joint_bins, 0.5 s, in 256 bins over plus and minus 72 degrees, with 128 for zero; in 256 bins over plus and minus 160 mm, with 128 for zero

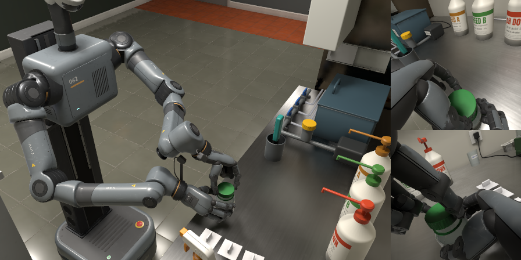R joints 30 26 -21 82 -150 34 -105, 714 -42 47, 40 76 -51, 89 -46 1, 56, tips 18 11 124, 27 84 125, 6 83 124, -15 79 121. L joints 67 7 -52 62 16 -96 120, 715 -29 99, 29 -20 -94, -51 -86 3, 34, tips 18 -8 124, 26 -72 125, 6 -45 63, -14 -43 57. Torso joints 672. Camera 1034 -713 883, -43 67 -60, 84 54 0

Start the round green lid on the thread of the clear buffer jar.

128 128 128 128 128 128 128 109 127 128 127 128 128 128 128 128 128 128 128 128 121 132 128 137 122 133 135 49 127 128 127 128 128 128 128 128 128 128 128 128 128
